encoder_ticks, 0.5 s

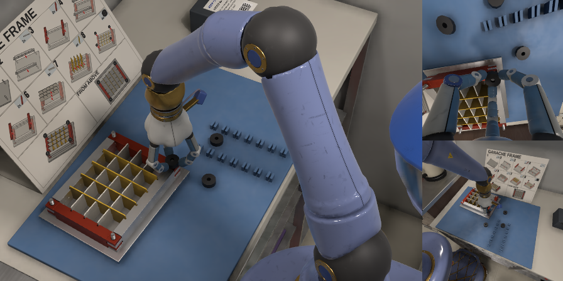R joints 26 29 8 110 -6 42 -151, 471 -146 875, 0 0 -100, -73 68 0, 25, tips 0 -20 146, 18 10 145, -17 10 145. Torso joints 503. Base. Camera 6 505 1912, 31 -55 -78, -88 -48 -2
2345,2373,2140,3296,1982,2526,325,25,0,-20,146,18,10,145,-17,10,145,503,0,0,2048

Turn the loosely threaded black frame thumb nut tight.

2236,2368,2004,3297,2078,2526,851,9,0,-14,143,10,5,141,-9,6,141,503,0,0,2048
